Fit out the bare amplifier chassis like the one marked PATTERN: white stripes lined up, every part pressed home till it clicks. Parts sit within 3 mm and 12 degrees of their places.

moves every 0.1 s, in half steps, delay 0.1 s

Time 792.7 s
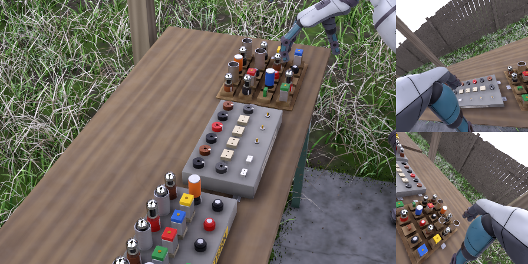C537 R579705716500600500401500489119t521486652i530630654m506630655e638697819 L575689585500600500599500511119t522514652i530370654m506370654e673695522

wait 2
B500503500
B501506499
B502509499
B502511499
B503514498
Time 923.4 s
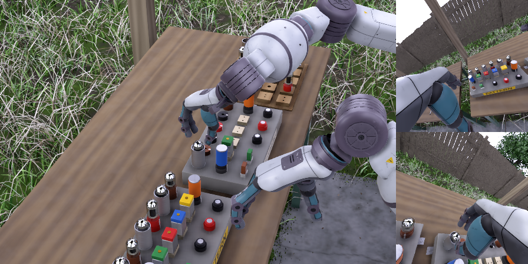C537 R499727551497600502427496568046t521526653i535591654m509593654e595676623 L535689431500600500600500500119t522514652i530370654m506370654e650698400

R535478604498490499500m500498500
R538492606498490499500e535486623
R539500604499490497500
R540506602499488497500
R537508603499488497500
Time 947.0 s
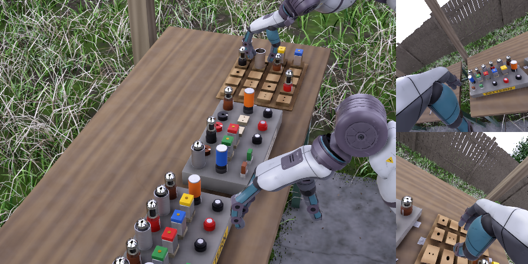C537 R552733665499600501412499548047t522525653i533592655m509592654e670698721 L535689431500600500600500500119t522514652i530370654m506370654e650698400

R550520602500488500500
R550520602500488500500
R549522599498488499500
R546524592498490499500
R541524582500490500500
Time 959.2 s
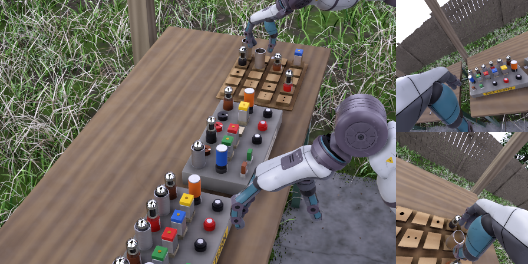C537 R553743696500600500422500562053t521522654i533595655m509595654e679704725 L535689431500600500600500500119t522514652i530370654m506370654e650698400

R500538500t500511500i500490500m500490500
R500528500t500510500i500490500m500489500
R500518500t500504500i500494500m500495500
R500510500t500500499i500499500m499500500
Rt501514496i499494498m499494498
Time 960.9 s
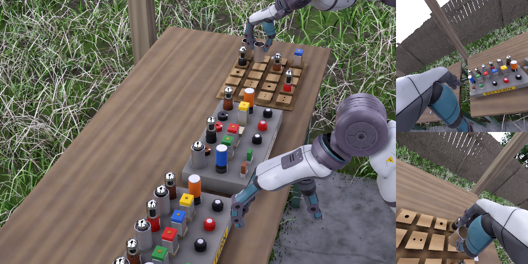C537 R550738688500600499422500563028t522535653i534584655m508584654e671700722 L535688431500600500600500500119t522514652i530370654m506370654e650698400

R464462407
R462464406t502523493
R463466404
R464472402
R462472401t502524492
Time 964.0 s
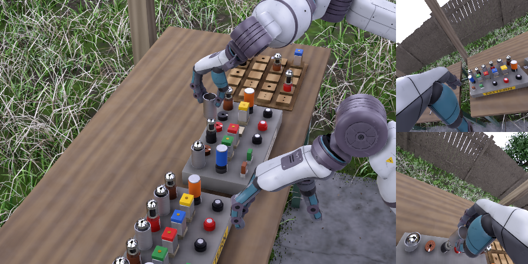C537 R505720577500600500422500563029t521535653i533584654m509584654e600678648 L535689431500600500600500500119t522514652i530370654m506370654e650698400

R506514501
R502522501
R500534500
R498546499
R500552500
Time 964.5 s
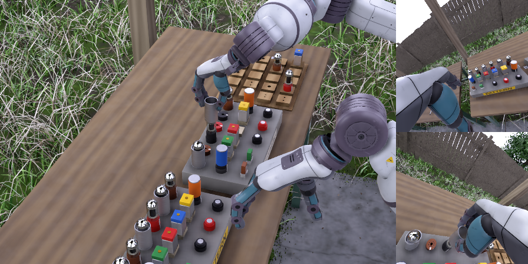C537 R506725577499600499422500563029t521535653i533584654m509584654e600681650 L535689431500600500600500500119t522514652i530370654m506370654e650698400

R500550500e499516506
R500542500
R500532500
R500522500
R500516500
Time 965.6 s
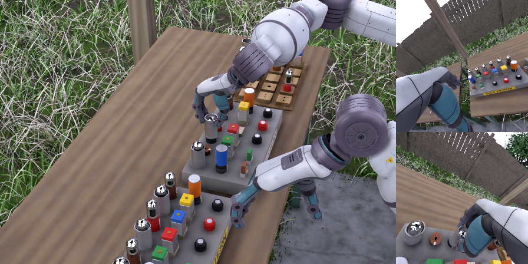C537 R506738577499600499422500563029t521535653i533584654m509584654e599686651 L535689431500600500600500500119t522514652i530370654m506370654e650698400

R500508500t504536486i497480493m500482492
R501510498m499482493
R501518498
R503526499
R503536499
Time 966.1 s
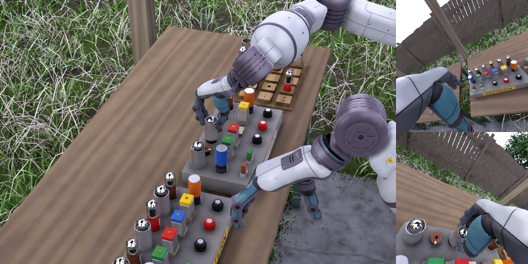C537 R506741576499600500422499563028t521535652i533583654m508583654e599687650 L535689431500600500600500500119t522514652i530370654m506370654e650698400

R500538500
R500540500
R500546500t504537485i498481494
hold
hold
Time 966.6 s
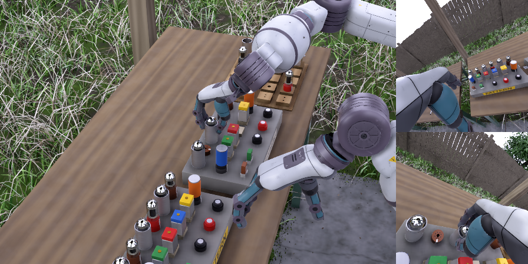C537 R506744576497600500422498563027t521536652i534585654m508583653e599689651 L536688431500600500600500500119t522514652i530370654m506370654e650698400

hold
hold
R498514499
R498498499
R498496499
hold
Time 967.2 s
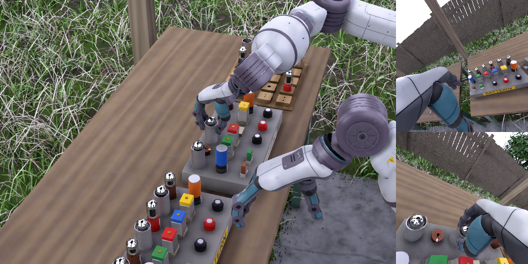C537 R506744576499600500422499563027t521536652i534585654m508583653e599688651 L535689431500600500600500500119t522514652i530370654m506370654e650698400

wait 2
Rt503527490i498485496m500487495
R501500498t501510498i499495499m500495499
Rt500499500i500501500m500501500
hold
R501486498i500501500
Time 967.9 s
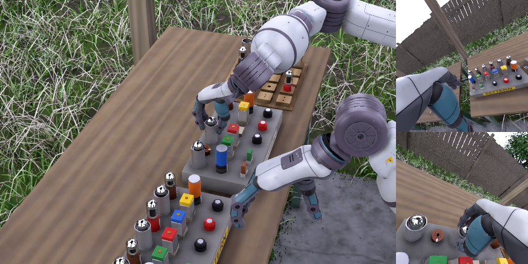C537 R506744576499600500422499563031t521534652i535587654m508585654e599688650 L535689431500600500600500500119t522514652i530370654m506370654e650698400

R498468499t500500499m500501500
R498442499t500497500i500502500m500502500
R503426507500498500500t500491500i499506500m500507500
R511434540500494500500t500490501i499506500m501507500
R520458578500490500500t500493501m501504500
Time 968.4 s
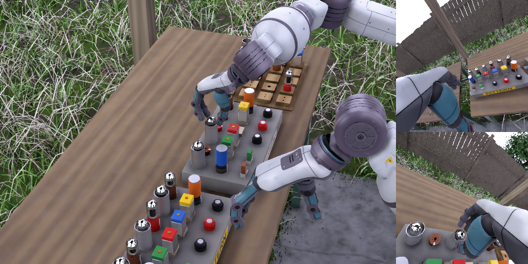C537 R507732577499600500422499562042t521528652i534591654m508590654e601682653 L535689431500600500600500500119t522514652i530370654m506370654e650698400

R523478604498486499500i500500501m501500500
R524490609499484497500t501500500i500498500
R524498609501486498500
R525500605500486500500i500499500e560508593
R525500605500486500500e565510592
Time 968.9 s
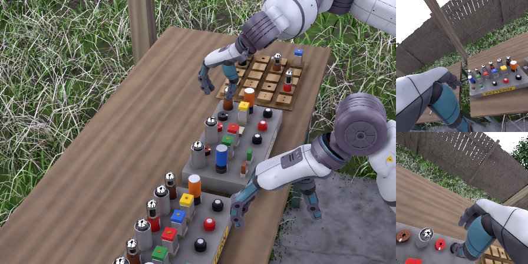C537 R513727604499600500415499552047t521524653i534591654m509592654e615683678 L535689431500600500600500500119t522514652i530370654m506370654e650698400

R525502607499484497500e565514585
R525504607499484497500
R524506606500486500500
R525506605500486500500
R525506605501486498500
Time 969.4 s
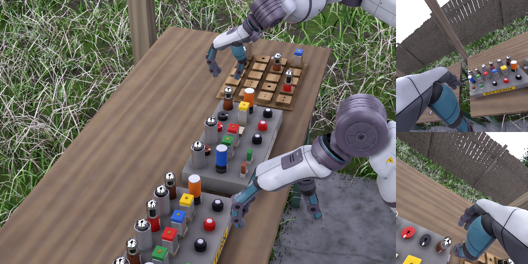C537 R520728631499600500408499540047t522524653i534592655m509592654e633689699 L535689431500600500600500500119t522514652i530370654m506370654e650698400

R525508605499486497500e571522560
R524508606498486499500e575522558
R525510607500486500500e575522553
R526512606500484500500e572520547
R525512605500484500500
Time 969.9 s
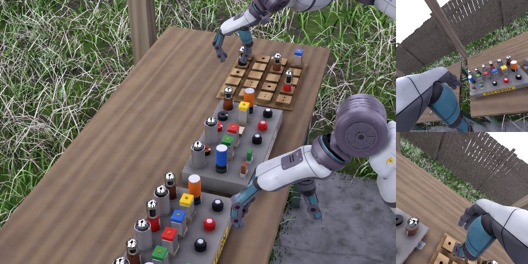C537 R527730659500600500404500527047t522524653i534592655m509592654e652695713 L535689431500600500600500500119t522514652i530370654m506370654e650698400

R525512605500486500500
R524516606500486500500
R523518604500486500500
R521520595500488500500
R518520584500488500500
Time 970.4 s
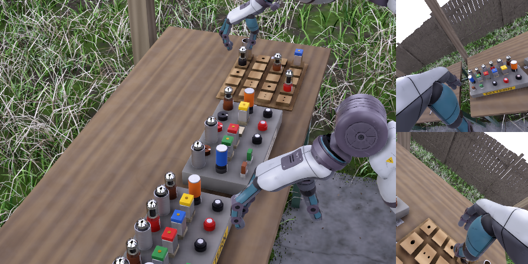C537 R534735689499600500401499513047t522524653i534592655m509592654e668701721 L535689431500600500600500500119t522514652i530370654m506370654e650698400

R516520569501490498500
R512522552501492498500
R508520533500496500500
R505518519
R502510508500500500500
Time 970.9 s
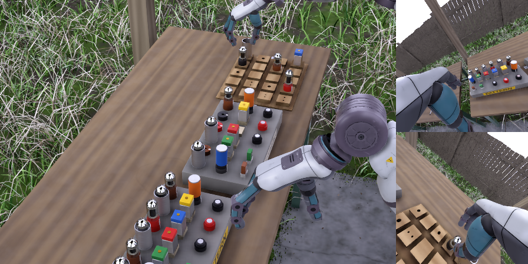C537 R537740701500600500400500507047t522524653i534592655m509592654e674704723 L535689431500600500600500500119t522514652i530370654m506370654e650698400

R501504503
hold
hold
R501524498t500502501i500496500m500497501e504498500 Le502500501
R501546498t500506501i500492500m500494501
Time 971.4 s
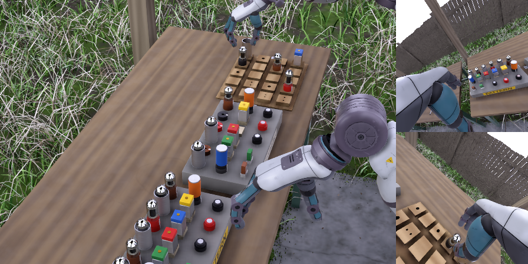C537 R537744701500600500400500506044t522525653i534589655m509590655e674704723 L535689431500600500600500500119t522514652i530370654m506370654e650698400

R503550499t500509500i500490500m500491500
R502542501t500511500i500489500m500490500
R500524500t500511500i500494500m500494500
R500512500t500504500i500495500m500495500
Rt500500499i500498500m500499500
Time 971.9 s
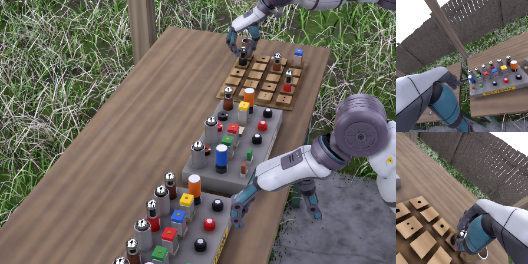C537 R538751701500600500400500507022t522537654i534578655m509580655e675706724 L535689431500600500600500500119t522514652i530370654m506370654e650698400

Rt501513496i499492498m500492497
Rt503528490i497486495m499486494
Rt504535486i497483493m499483492
Rt504533487m499484493
R500498500t504533487i497483494m499483493
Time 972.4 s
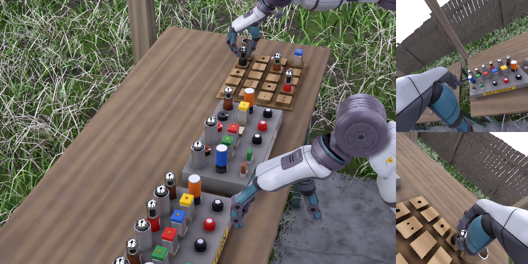C537 R538751701500600500400500507018t522539652i534576654m509578654e675706724 L535689431500600500600500500119t522514652i530370654m506370654e650698400

R500488500
R498474499t503531488i497483494m499484493
R499452494t503529489i498484494
R497434486498502499500t503527490i498485495m499486494
R492420464500508500500t502526491
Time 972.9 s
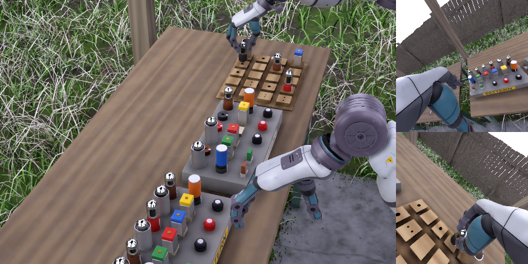C537 R537742700500600500400500507018t522539652i534576654m509579654e674704723 L535689431500600500600500500119t522514652i530370654m506370654e650698400

R487418440500512500500t502525492i497486496m499487495
R483424421500514500500t502524492i497487496m500487495e454462479
R479432412501518498500t502523492
R481440406503518499500t502522493i498488496m500489496
R480448403500520500500
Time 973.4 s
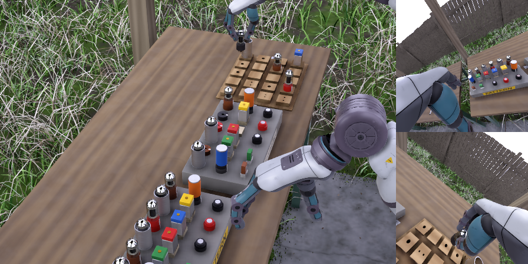C537 R533723680500600500402500521018t521538653i534576655m509579654e662696718 L535689431500600500600500500119t522514652i530370654m506370654e650698400

R478454402500520500500t502521494
R478456399500520500500e433456456
R477464396500520500500i498489496
R478466395502520501500t502520494m500490496
R478474395502520501500
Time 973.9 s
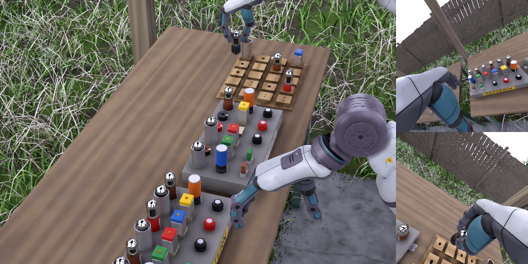C537 R527712654500600500408500538019t521538653i534576655m509578654e644686707 L535689431500600500600500500119t522514652i530370654m506370654e650698400

R476480394500520500500t502519494i498490497
R476488394500522500500e428464430
R476494391500522500500e430462424
R477504392500522500500
R478518395500520500500
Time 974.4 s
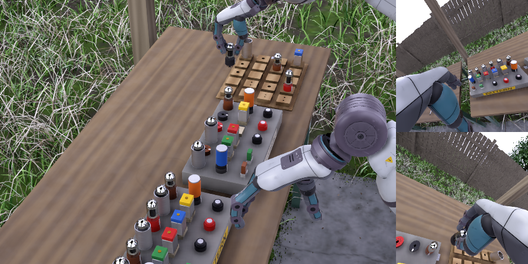C537 R520710626500600499417500556019t521538653i534576655m509579654e626678689 L535689431500600500600500500119t522514652i530370654m506370654e650698400

R478540402502518501500
R481556413502516501500
R486572435500512500500
R491574457500510500500t502520494i498489496
R497570479e483520485
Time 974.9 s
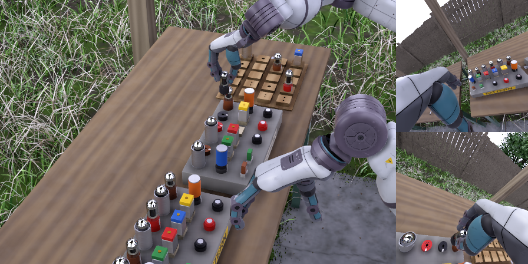C537 R516725606500600500426500567019t521538653i534576655m509579654e613681674 L535689431500600500600500500119t522514652i530370654m506370654e650698400

R499558490
R501542498
R500530500t502521493
R500514500
R500506500
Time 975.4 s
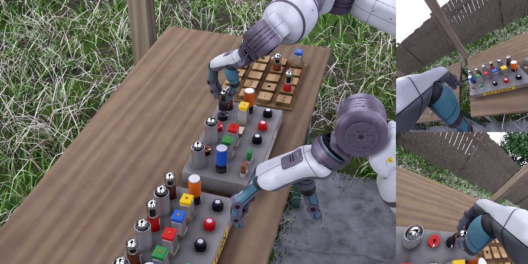C537 R516735605500600500426500567019t521538653i534576655m509579654e611685673 L535689431500600500600500500119t522514652i530370654m506370654e650698400

Rt502522493i498488496m499489495
R500498500498500499500
hold
hold
R497502501t502524492m500488495
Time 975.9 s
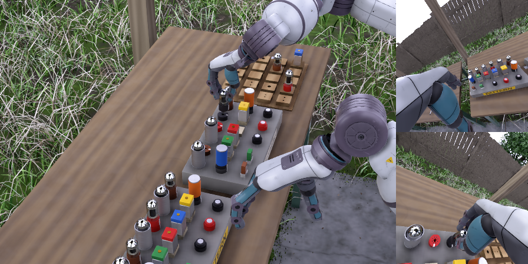C537 R516735604500600500426500567018t521538653i534576655m508578654e611685674 L535689431500600500600500500119t522514652i530370654m506370654e650698400

R496504502500502500500
R496508502
R499514502
R500518500
R500518500
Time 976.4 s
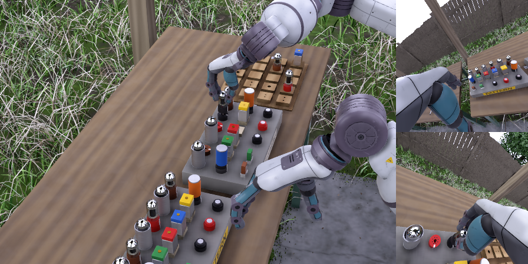C537 R515738605500600500427500568018t521538653i534576655m509578654e611686673 L535689431500600500600500500119t522514652i530370654m506370654e650698400

hold
R500508500
hold
hold
R501514498t504534487i497482493m499483493
R501524498t505538484i497480492m499481492
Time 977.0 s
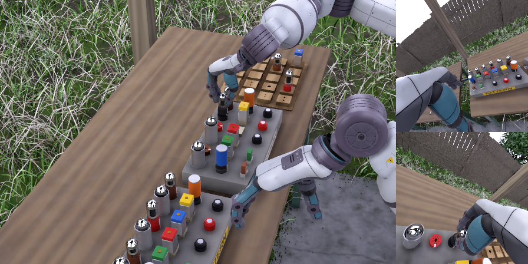C537 R515739605500600500427500568018t521539653i534575654m509578654e611687674 L535689431500600500600500500119t522514652i530370654m506370654e650698400

R501532498t505539483i497479492m499480491
R500540500
R500540500
R498540499i495481493
hold
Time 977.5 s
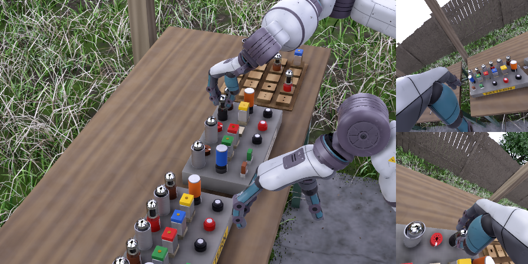C537 R515741605499600500427499568017t522540652i535575654m509579654e611688674 L536688431500600500600500500119t522514652i530370654m506370654e650698400

R497540501t504536485m499480492
hold
R499540502499500497500
hold
R497536501
R497518501
R497500501
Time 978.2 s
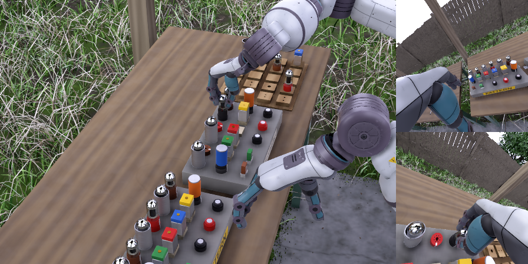C537 R515740604499600500427499568017t521540652i535576654m509579654e611688674 L536688431500600500600500500119t522514652i530370654m506370654e650698400

R497496501
R500498500t504535486i496482493m499481492
Rt504534487m499482493
R500498500t504532488i497483494m499483493
Rt503524492i498488496m499487495
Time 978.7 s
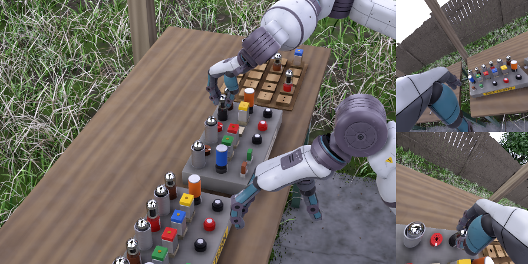C537 R515740605500600500427500568017t521539653i535575655m508579654e611688674 L535689431500600500600500500119t522514652i530370654m506370654e650698400

R500500500t501509498i499496499m500496499
R500502500t500500499i499501500m501500500
Rt500500499m501501500
R500500500t500500499i500501500
R500488500t500501500m500501500
R501472506t500498500i500503499m500503499
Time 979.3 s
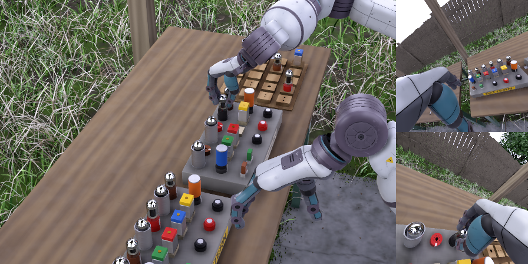C537 R515740605500600499427500568023t521536652i535578655m509581655e611687674 L535689431500600500600500500119t522514652i530370654m506370654e650698400

R507462530t500494500i499508499m500507499
R516464562t500490501i499511500m500509500
R521472588500498500500t500487500i499511500m500510500e550490564
R524482602t500489500i500510500m500510500
R525488607i500507500
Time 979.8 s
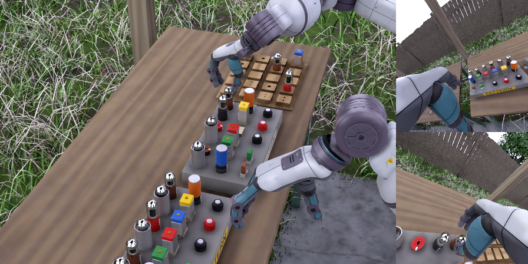C537 R519731621499600500426500567050t521523653i534592654m509594654e620685685 L535689431500600500600500500119t522514652i530370654m506370654e650698400

R525492607500498500500m500502500
R524494606
R525496605501498498500
R524498606e564512556
R525500607500498500500e566510553
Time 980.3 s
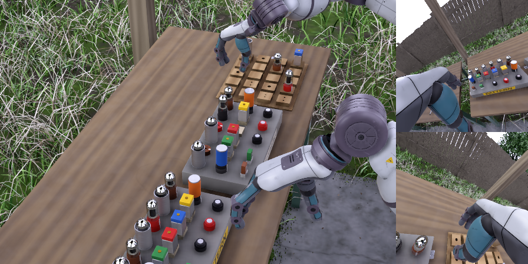C537 R526730649500600500425500566055t521520653i534595654m509596654e637689702 L535689431500600500600500500119t522514652i530370654m506370654e650698400

R525502607500498500500 Le506496499
R525500605
R525504605500498500500
R525510607
R524510606
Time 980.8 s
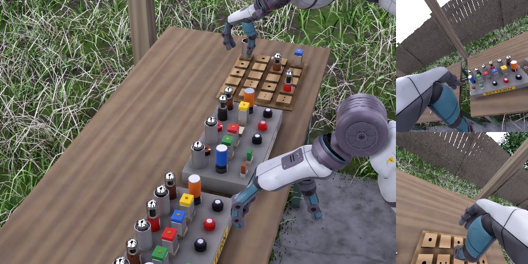C537 R533731677500600500423500564055t521520653i534595654m509596654e655693714 L535689431500600500600500500119t522514652i530370654m506370654e650698400

R524510606500498500500
R525512605
R525516605
R523520596502498501500e548516521
R520524585e548512518
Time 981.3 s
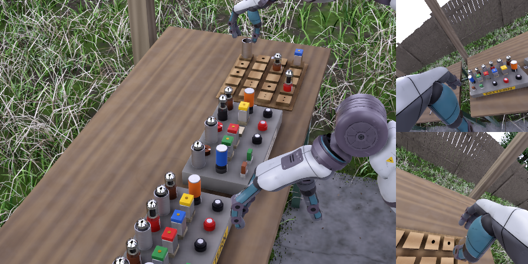C537 R540735704500600500423500563055t521520653i534595654m509596654e669700721 L535689431500600500600500500119t522514652i530370654m506370654e650698400

R516526566
R512528550
R505526529
R502522515
R501512506
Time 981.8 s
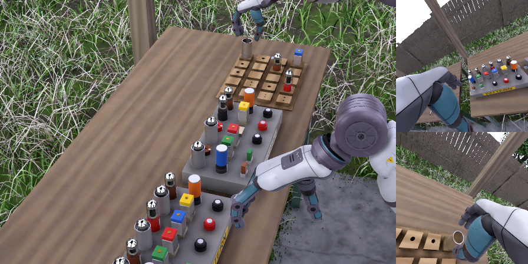C537 R542741716499600500422499563055t521520653i534595654m509596654e675702724 L535689431500600500600500500119t522514652i530370654m506370654e650698400

hold
hold
R499520497499498497500t500502500i500499500m500499500
R498538496t500506500i500495500m500495500
R498542499t500509500i500492500m500492500
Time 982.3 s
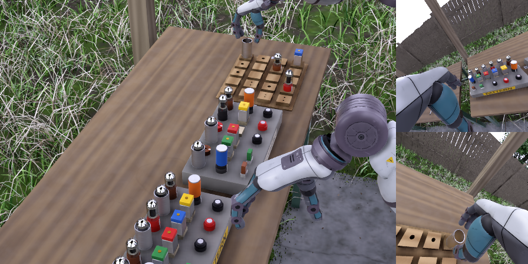C537 R543746715501600500422501562051t521522653i534594654m509594654e675703724 L535689431500600500600500500119t522514652i530370654m506370654e650698400

R500530500t500511500i500490500m500490500
R500518500t500510500i500490500m500490500
R500508500t501507499i499496499m500496499
Rt502520494i499491497m500491496
Rt504534488i498484495m499484493
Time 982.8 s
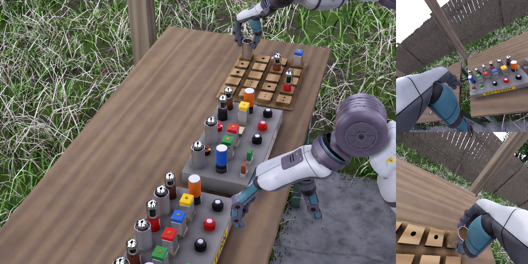C537 R542750715500600500422500562030t522533652i533584654m509584654e676704724 L535689431500600500600500500119t522514652i530370654m506370654e650698400

Rt504536487i498482495m499482493
Rt503536487i497480495m499481493
Ri497480494
hold
R499490497t503534488i498482495m500483494
R497480489t503531489i498484495m500485494
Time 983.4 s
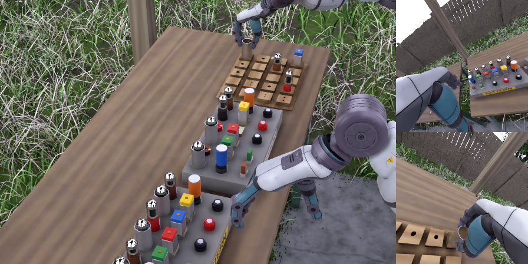C537 R542750715500600500422500562028t522534652i533583654m508583654e676704724 L535689431500600500600500500119t522514652i530370654m506370654e650698400

R491464469t502529490i498485496m500486495
R488456448t502527491i498486496m499487495
R484452424t502525492i498487497e465474485
R480454407m500488496
R475456400t502524493
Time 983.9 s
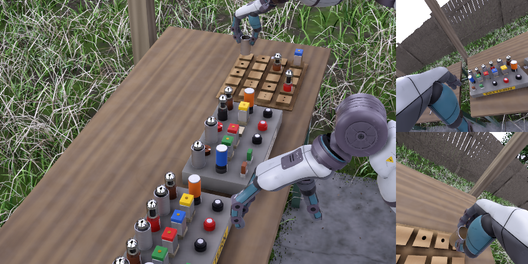C537 R539740703500600500422500562029t522534652i534583655m508583654e668699721 L535689431500600500600500500119t522514652i530370654m506370654e650698400

R476460398t501523493i498488496
R476464398500500500500t501522494m500489496
R476466398t501521494i498489497e445466468
R477468396t501522493
R478468395t502524493i499488497m499488496
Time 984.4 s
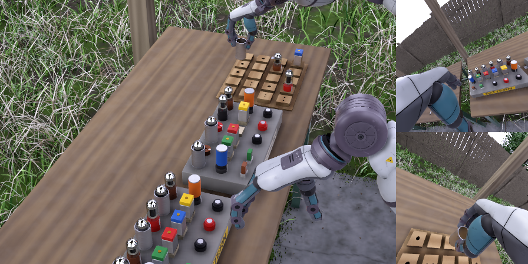C537 R533730676500600500422500562029t521534653i533583654m509584654e653692713 L535689431500600500600500500119t522514652i530370654m506370654e650698400

R476472394t502526492i498487496m499487495
R475474395t502528491i498486496m499486495
R475474395
R475476395m500486495e438470445
R476478394e440468442
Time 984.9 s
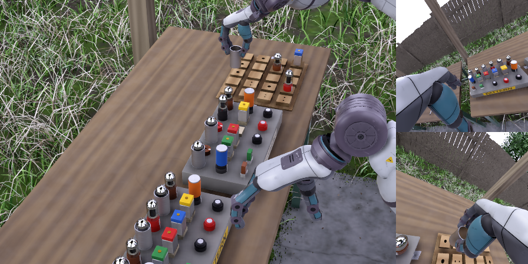C537 R526723649500600500422500562029t521534652i534583654m508583654e636685700 L535689431500600500600500500119t522514652i530370654m506370654e650698400

R475478393e440470437
R476484394e441478435
R475484395e443478432
R477488401e448480432
R480492410t502526491m500487495
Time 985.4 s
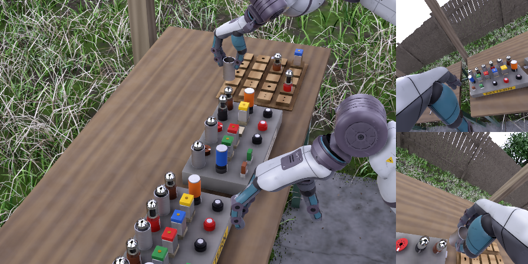C537 R519718621501600500422501562029t521534652i534583654m508583654e620679683 L535689431500600500600500500119t522514652i530370654m506370654e650698400

R484500427
R486504442
R490510463
R495512478499500502500t502527491
R499510490
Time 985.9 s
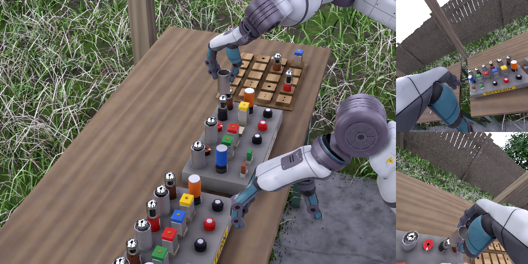C537 R516719605501600500422500562029t521534652i534583654m508583654e613678673 L535689431500600500600500500119t522514652i530370654m506370654e650698400

hold
hold
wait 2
R498502503
R500506504
R500514504
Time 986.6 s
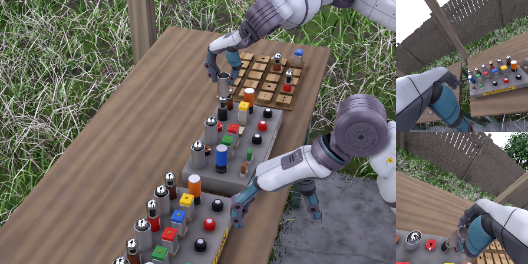C537 R515720605500600500422500562029t521534652i534583654m508583654e613679674 L535689431500600500600500500119t522514652i530370654m506370654e650698400

R499524502
R500536500
R500546500
R500550500
R500550500
